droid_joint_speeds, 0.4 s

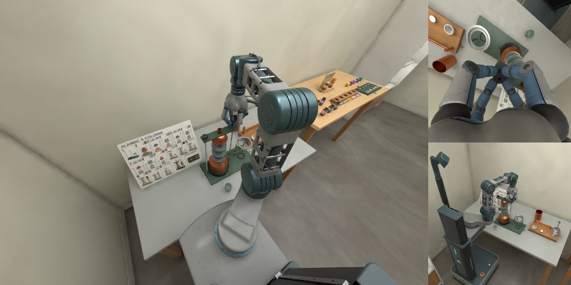R joints 62 -43 -4 102 0 82 -95, 431 -243 374, 0 0 -100, 23 97 0, 21, tips 0 -20 156, 20 0 156, 0 20 156, -21 0 156. Torso joints 587. Base. Camera 8 123 837, 57 -34 -75, -51 -86 0

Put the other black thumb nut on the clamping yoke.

[0.01, -0.01, 0.01, 0.06, 0.00, -0.07, 0.00, 0.96, 0.000, 0.000, 0.000, 0.000, 0.000, 0.000, 0.000, 0.000, 0.000, 0.000, 0.000, 0.000, 0.000, 0.000, 0.000, 0.000]
